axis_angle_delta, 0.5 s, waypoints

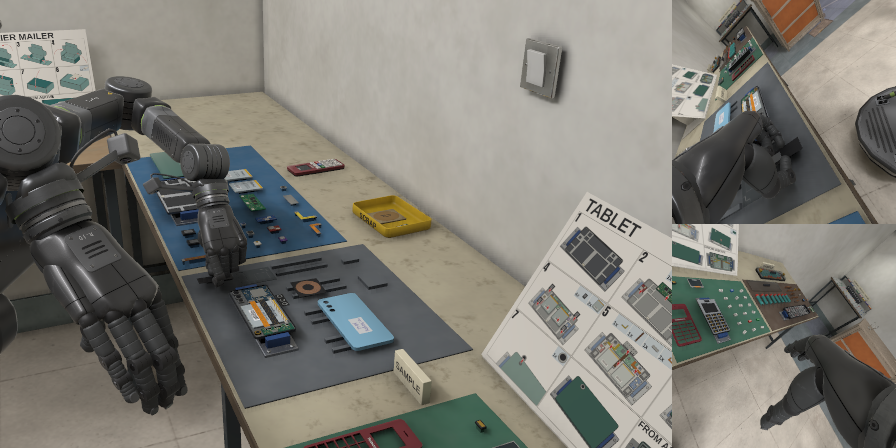R 430 -324 254, 0 0 -100, 88 -48 0, 96, tips 15 -12 123, 21 106 124, 4 106 125, -13 107 122, -28 104 102. L 341 252 11, 0 0 -100, -49 87 1, 5, tips 17 -32 106, 18 -61 107, 6 -43 67, -10 -41 60, -21 -40 54. Base. Camera 675 -837 647, -10 90 -42, 99 11 2

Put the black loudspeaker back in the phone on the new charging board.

right rotation: 0.56 0.82 -0.08 0.1
left position: 0.7 -0.7 1.9; gripper: 0.2; thumb: 0.0 -0.1 -0.1; index: 0.0 0.3 -0.2; middle: 0.0 0.0 0.0; ring: 0.0 0.0 0.0; little: 0.0 0.0 0.0
base: 0.0 0.0 0.0
